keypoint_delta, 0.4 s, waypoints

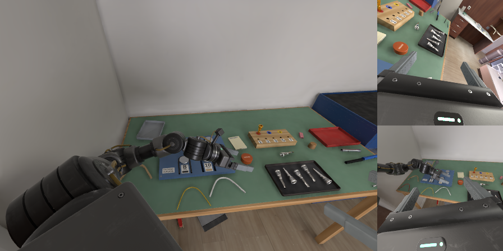R 280 251 141, -36 34 86, 89 -13 43, 110. L 215 503 432, 92 38 6, 18 -29 -94, 110. Camera 1532, 0 60 80, 100 0 0

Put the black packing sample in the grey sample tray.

R500500500 L522510471518510564442546521
